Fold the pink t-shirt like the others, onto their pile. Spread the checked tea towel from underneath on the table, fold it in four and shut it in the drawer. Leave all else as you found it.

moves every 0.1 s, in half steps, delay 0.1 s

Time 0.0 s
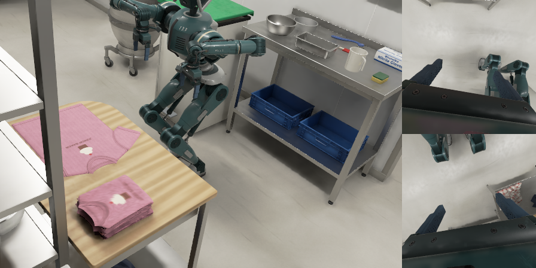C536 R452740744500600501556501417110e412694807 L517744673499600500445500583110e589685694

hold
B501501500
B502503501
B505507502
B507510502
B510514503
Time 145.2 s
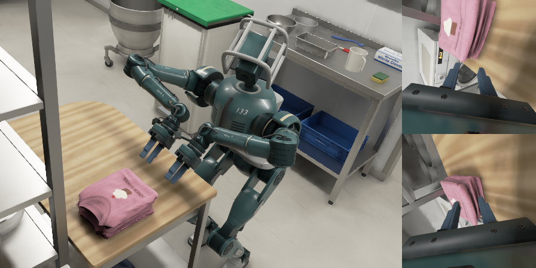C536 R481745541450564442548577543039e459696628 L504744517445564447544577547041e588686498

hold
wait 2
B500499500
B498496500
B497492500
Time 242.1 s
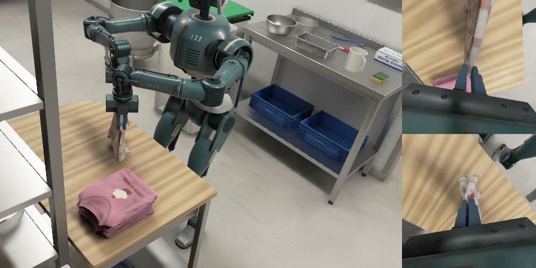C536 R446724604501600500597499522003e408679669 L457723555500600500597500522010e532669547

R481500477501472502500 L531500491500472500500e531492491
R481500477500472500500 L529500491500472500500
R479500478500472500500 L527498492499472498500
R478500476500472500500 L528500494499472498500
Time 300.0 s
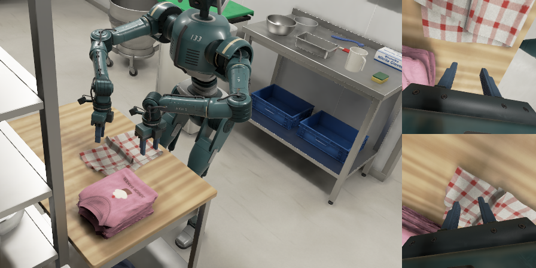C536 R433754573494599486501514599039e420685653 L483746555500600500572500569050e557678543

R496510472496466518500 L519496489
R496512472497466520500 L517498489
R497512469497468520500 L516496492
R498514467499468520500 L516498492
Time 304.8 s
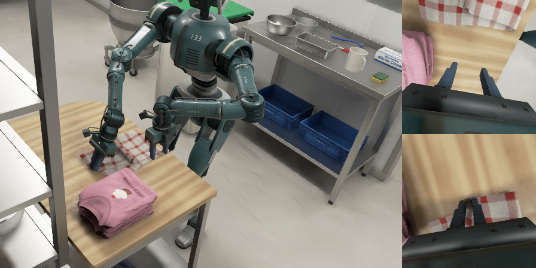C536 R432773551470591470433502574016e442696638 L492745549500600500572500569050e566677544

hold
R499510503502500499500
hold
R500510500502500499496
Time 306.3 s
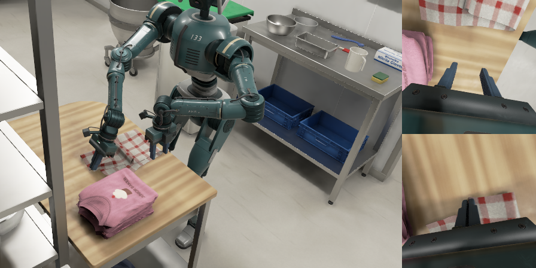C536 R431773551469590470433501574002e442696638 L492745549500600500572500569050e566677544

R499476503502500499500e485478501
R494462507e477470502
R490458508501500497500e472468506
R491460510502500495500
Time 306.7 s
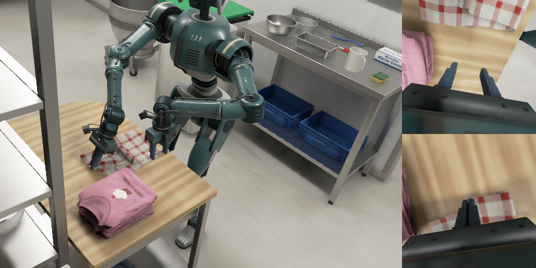C536 R431767552469591471433501574002e438690639 L492745549500600500572500569050e566677544

R488462513502500495500
R488464513500500496500
R485466516500498494500
R484470519499496492500
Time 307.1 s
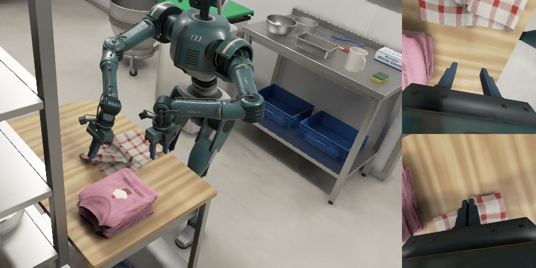C536 R428759555473592472433503574002e431685642 L492745549500600500572500569050e566677544

R481472522498496490500
R479474523498496488500
R484480519496498491500
R489488515498498494500
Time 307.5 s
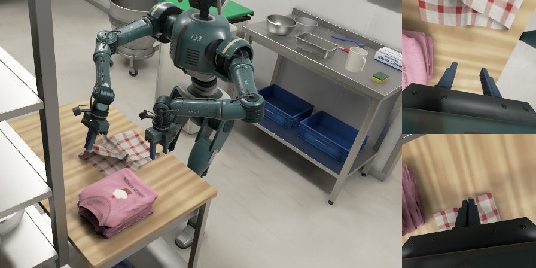C536 R424753560481593469431510572002e423683649 L492745549500600500572500569050e566677544

R495494508
hold
hold
hold
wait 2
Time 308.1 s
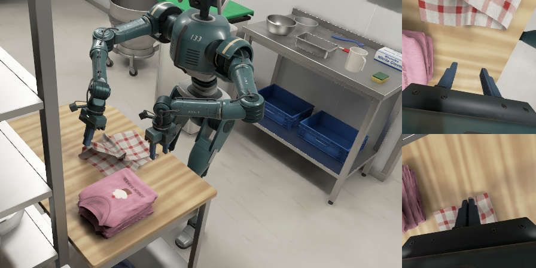C536 R423752561482593469431510572002e422682650 L492745549500600500572500569050e566677544

R494500507499498496500 L498500501
R488498513500498494500 L496500500
R479496523499498492500 L489500500
R475496531499498492500 L485502501
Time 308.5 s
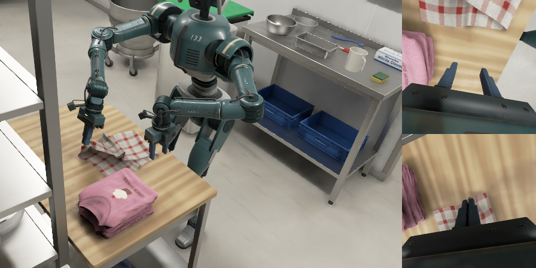C536 R421752564486594469431513571002e419683654 L491745549500600500572500569050e565677543

R474498533498496490500 L484502502
R474500533498496488500 L481502501
R474502533497498486500 L480502499e480496499
R472504534495498487500 L477504500e480496499
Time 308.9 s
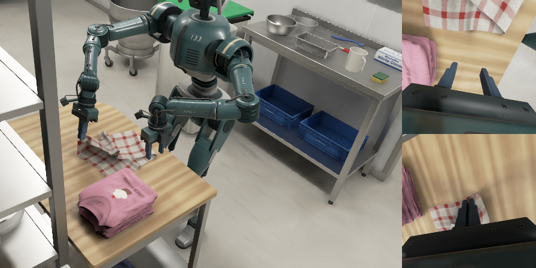C536 R415752571494594467431520569002e412684662 L487745549500600500572500569050e561677543

R473508531495498487500 L475504501e474498499
R473514531495498487500e481512541 L475504501
R476518528494500485500e485514540 L472504500
R476520528494500485500e488516537 L470506501
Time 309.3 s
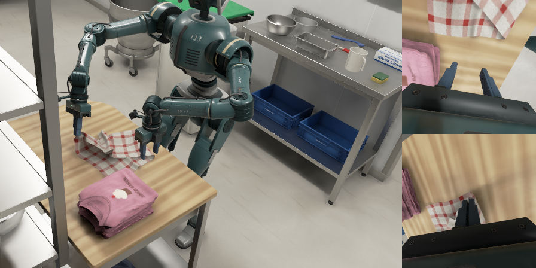C536 R410754577504593463432530568002e408686671 L482746549500600500572500569050e555677543

R478524527493500488500 L470508501
R478524527493500488500 L470506501
R480526527495500487500 L471508502
R480528527496500489500 L470510501
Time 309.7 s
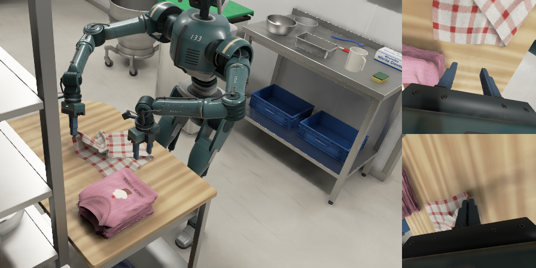C536 R405760583514590459436540566002e407691678 L475748549501600500572500569050e549678544

R481528524496502489500 L470514501
R481530524496504489500 L470516501
R481532524496504491500 L470518501
R485534523499504492500 L472520500
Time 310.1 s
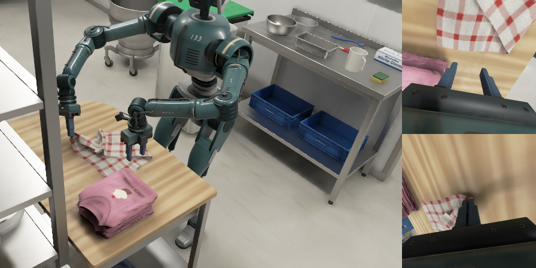C536 R402766588519588456440546566002e407696683 L469751549500600500572500569050e543680545

R489528517500504494500 L478516500
R492522514498502494500 L485512499
R494510507 L492506501
hold
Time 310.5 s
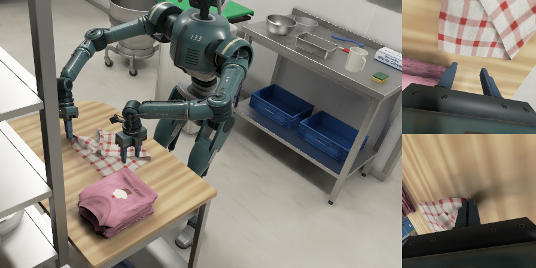C536 R400770591522587455443549567002e407699685 L466754549500600500572500569050e539682546

hold
hold
hold
L490504497
L480508493500500500496
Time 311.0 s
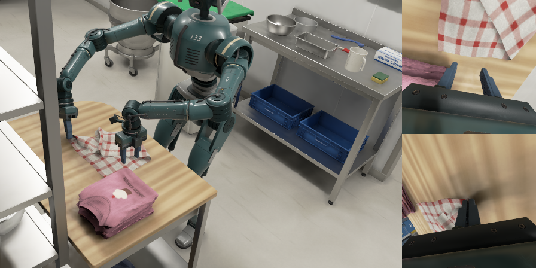C536 R400770591522587455443548567002e407699684 L465754549500600500572500569050e538682546

L468516489
L463522486500500500491
L460528485
L464534484
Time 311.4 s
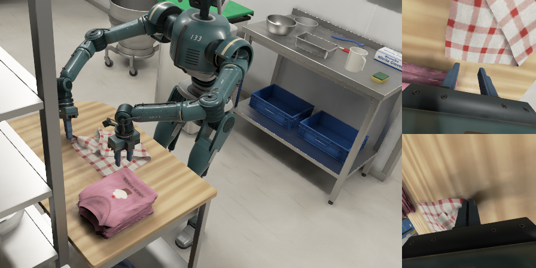C536 R400770591522587455443548567002e407699684 L458758546501600500572500569040e531685549

L468538484
L474540486499500503497
L481534490
L490526491
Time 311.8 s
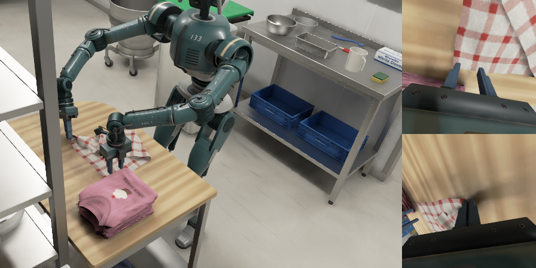C536 R400770591522587455443548567002e407699684 L452766544500600500572500569037e524690553

L496514495
L499504498500500500500
L500500500
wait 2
L498504501
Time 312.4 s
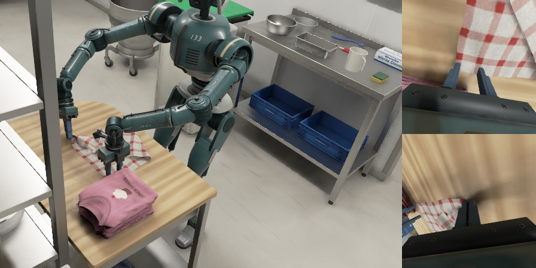C536 R400770591522587455443548567002e407699684 L452768543500600500572500569037e523691553

L498508501
L498512501
L500514500
L500516500
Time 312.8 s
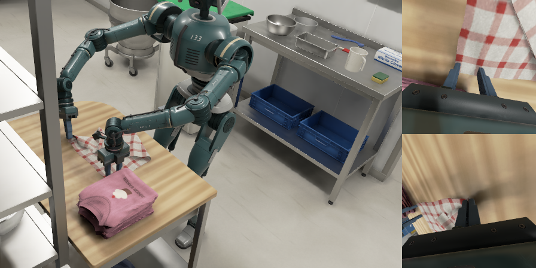C536 R400770591522587455443548567002e407699684 L451770543500600500572500569037e522692554

L499516498
L497514499
L500510500
L501506502
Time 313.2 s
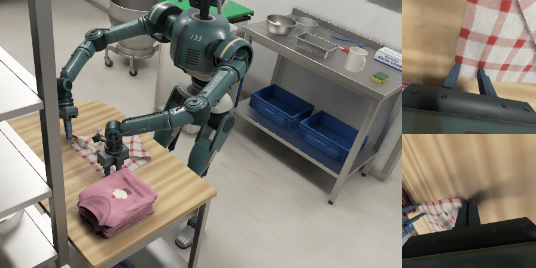C536 R400770591522587455443548567002e407699684 L451772543500600500572500569037e522694555

hold
hold
L501506502500500500494
hold
hold
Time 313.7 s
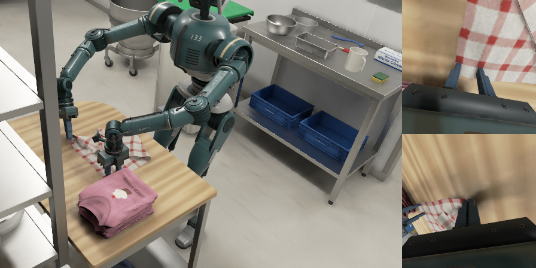C536 R400770591522587455443548567002e407699684 L451772543500600499572501569032e522694555

hold
L502506499502500499494
hold
hold
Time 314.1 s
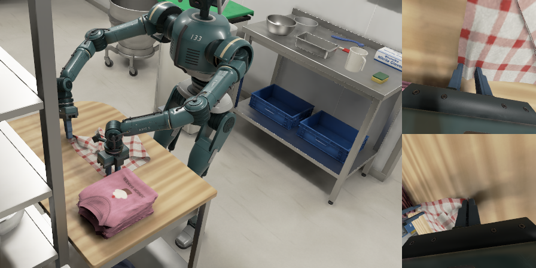C536 R400770591522587455443548567002e407699684 L451772543500600500572500569026e522694555

hold
L503506501499500498495
hold
hold
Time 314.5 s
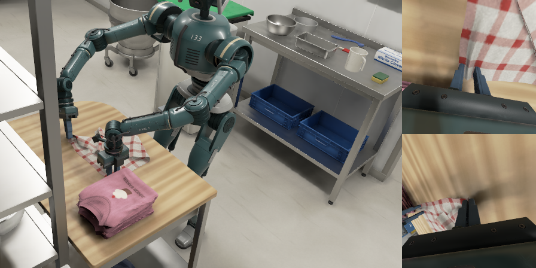C536 R400770591522587455443548567002e407699684 L451772543500600500572500569021e522694555

hold
L501506502500500500494
hold
hold
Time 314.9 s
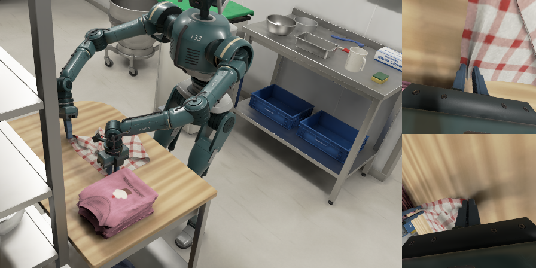C536 R400770591522587455443548567002e407699684 L451772543500600499572501569015e522694555

hold
L503506501502500499495
hold
hold
hold
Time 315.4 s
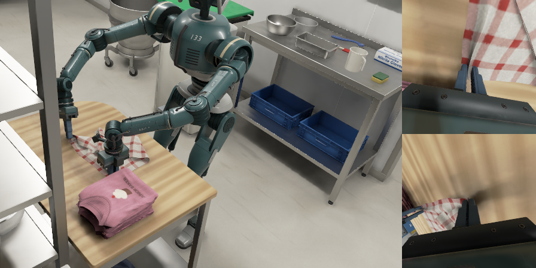C536 R400770591522587455443548567002e407699684 L451772543500600500572500569010e522694555

L503508501500500500497
hold
hold
hold
L503508501501500497495
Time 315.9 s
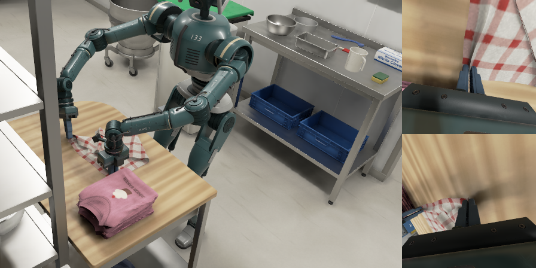C536 R400770591522587455443548567002e407699684 L451772543499600500572501569005e522694555

hold
hold
L503508501500500500500
hold
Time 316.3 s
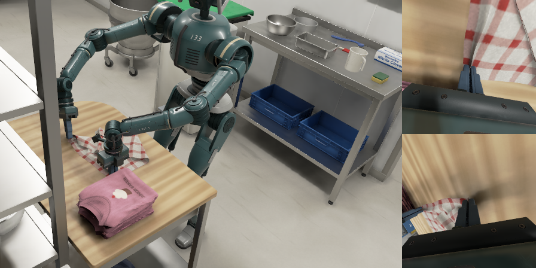C536 R400770591522587455443548567002e407699684 L451772543500600500572500569002e522694555

hold
R502488499501502502500 L503496501500500500500
R502474499 L505484502e509482490
R502456499501500504500e488470507 L506464504497500503500
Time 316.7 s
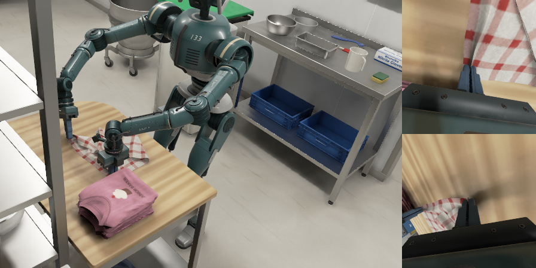C536 R400768591520587455443548567002e406697685 L451772543500600500572500569002e523692554

R504446499501500504500e488464507 L507450506495500504500
R504440499500500504500e488462513 L508444505495500504500
R505440502500500506500e489466517 L509444507498500505500
R508442505498500507500e490470519 L510446509498500505500
